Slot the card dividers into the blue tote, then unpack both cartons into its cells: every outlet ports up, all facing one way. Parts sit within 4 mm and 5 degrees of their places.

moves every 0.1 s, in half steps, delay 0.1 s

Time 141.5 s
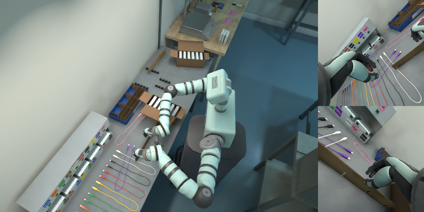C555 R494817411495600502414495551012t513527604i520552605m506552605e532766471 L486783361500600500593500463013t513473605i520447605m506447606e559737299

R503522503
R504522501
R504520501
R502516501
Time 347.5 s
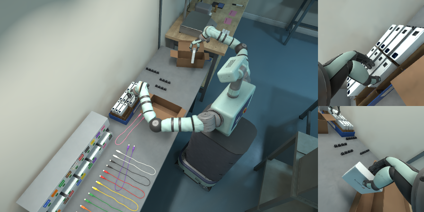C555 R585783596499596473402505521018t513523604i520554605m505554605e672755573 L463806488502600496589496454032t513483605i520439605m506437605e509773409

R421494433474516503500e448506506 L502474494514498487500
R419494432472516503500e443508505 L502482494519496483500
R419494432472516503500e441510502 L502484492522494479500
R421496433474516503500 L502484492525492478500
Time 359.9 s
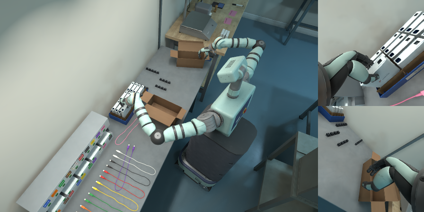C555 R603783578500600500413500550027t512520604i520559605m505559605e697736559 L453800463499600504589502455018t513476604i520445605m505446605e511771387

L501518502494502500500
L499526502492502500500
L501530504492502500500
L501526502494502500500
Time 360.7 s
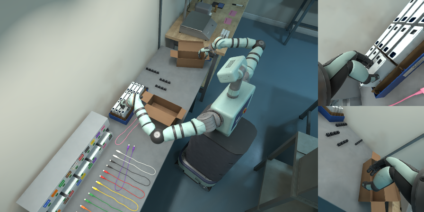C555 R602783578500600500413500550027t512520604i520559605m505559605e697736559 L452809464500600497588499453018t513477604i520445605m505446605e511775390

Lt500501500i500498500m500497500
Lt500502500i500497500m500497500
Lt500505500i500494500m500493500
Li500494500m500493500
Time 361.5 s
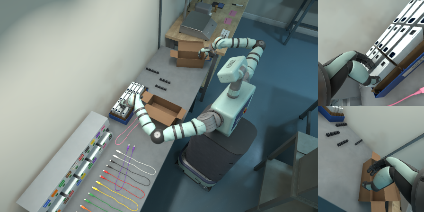C555 R603783578500600500413500550027t512520604i520559605m505559605e697736559 L453809464500600497588499453032t512483604i520439605m505438605e511775390

L498476499
L501458498i500499500m500501500
L503444497i500503500m500503500
L510434494
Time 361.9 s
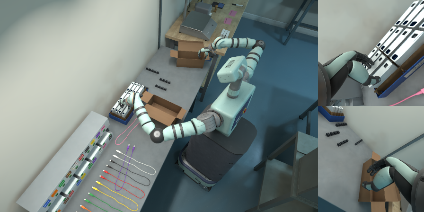C555 R602783578500600500413500550027t512520604i520559605m505559605e697736559 L452804464500600497588499453036t512483604i520435606m505435606e510772390

L517430492i500503500
L538436482
L558442470
L565454466
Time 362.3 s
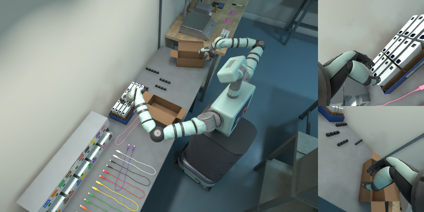C555 R602783578500600500413500550027t512520604i520559605m505559605e697736559 L456791462499600497588499453033t513483604i520438606m505438606e510766388

L561462467
L546474475
L529484485
L514490494
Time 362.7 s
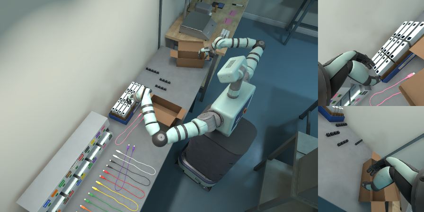C555 R603783578500600500413500550027t512520604i520559605m505559605e697736559 L469783456499600498588500453033t513483604i520438606m505438606e513759378

hold
hold
hold
hold
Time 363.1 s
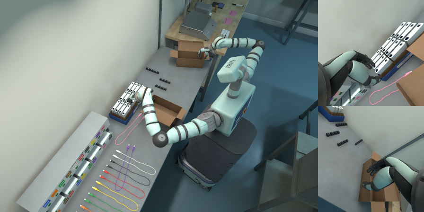C555 R602783578500600500413500550027t512520604i520559605m505559605e697736559 L470782455500600497588499453033t513483604i520438606m505438606e514758377

hold
hold
hold
hold
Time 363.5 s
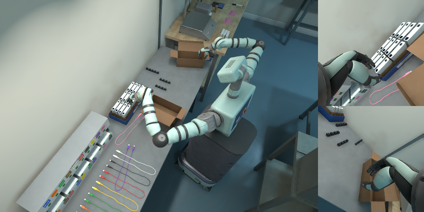C555 R602783578500600500413500550027t512520604i520559605m505559605e697736559 L470782455500600497588499453033t513483604i520438606m505438606e514758377

hold
hold
hold
hold
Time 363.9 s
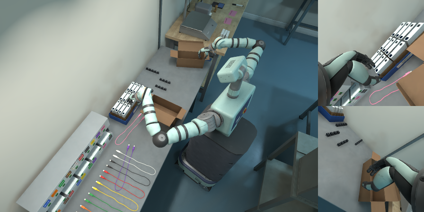C555 R602783578500600500413500550027t512520604i520559605m505559605e697736559 L470782455500600497588499453033t513483604i520438606m505438606e514758377

done
